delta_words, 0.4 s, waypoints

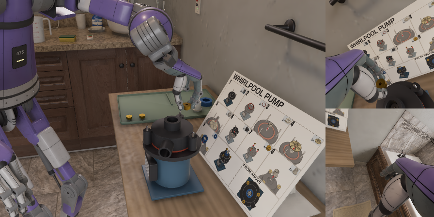R -286 374 400, 0 100 0, 89 0 -45, 96, tips 15 -12 123, 21 106 124, 4 106 125, -13 107 122. L 67 346 707, 0 100 1, -85 0 -53, 18, tips 15 -31 124, 24 -63 125, 6 -63 125, -11 -43 56. Base. Camera 596, 0 45 89, 100 -1 0

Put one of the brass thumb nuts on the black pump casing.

R right 0 tipaway 0 L right 15 down 21 near 60 ccw 8 close 15t501486496i498508498m500507497r500500500 B500500500
